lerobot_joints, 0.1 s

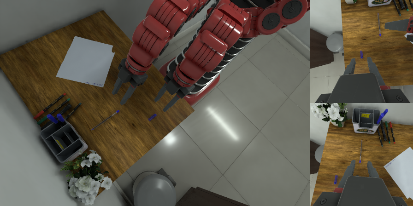R joints -44 22 16 12 4 -30 18, 767 47 886, 47 0 -88, 0 -100 0, 35. L joints 19 14 -30 24 -55 -38 -20, 668 157 888, 34 0 -94, 1 -100 0, 35. Torso joints 629. Camera 870 235 1400, -33 -17 -93, -75 64 15
{"right_j1.pos": -43.8, "right_j2.pos": 22.1, "right_j3.pos": 15.9, "right_j4.pos": 12.1, "right_j5.pos": 4.4, "right_j6.pos": -30.1, "right_j7.pos": 18.1, "right_grip.pos": 44, "left_j1.pos": 19.2, "left_j2.pos": 13.9, "left_j3.pos": -30.0, "left_j4.pos": 23.8, "left_j5.pos": -54.8, "left_j6.pos": -38.4, "left_j7.pos": -19.8, "left_grip.pos": 44, "t1.pos": 628.9}

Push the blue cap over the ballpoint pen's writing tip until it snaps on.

{"right_j1.pos": -43.7, "right_j2.pos": 22.1, "right_j3.pos": 15.9, "right_j4.pos": 12.0, "right_j5.pos": 4.4, "right_j6.pos": -30.1, "right_j7.pos": 18.2, "right_grip.pos": 44, "left_j1.pos": 19.1, "left_j2.pos": 13.8, "left_j3.pos": -30.0, "left_j4.pos": 23.9, "left_j5.pos": -54.9, "left_j6.pos": -38.4, "left_j7.pos": -19.8, "left_grip.pos": 44, "t1.pos": 628.9}
